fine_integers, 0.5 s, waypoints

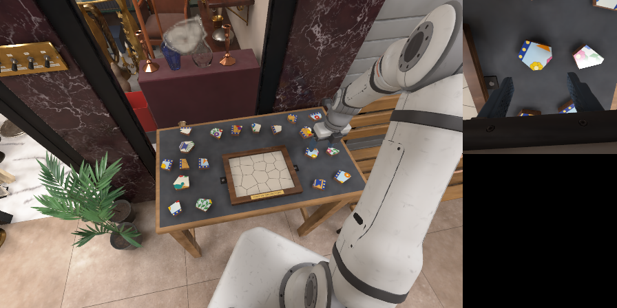R 557 86 82, 0 0 -100, 63 -78 1, 68. Base. Head 26 57. Camera -13 182 739, 49 24 -84, 44 -90 0
55664,8568,8233,29577,10429,50,6826,0,0,0,4601,9881

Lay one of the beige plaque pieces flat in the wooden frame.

55907,10483,7178,29495,10690,184,6826,13,0,1,4571,9885
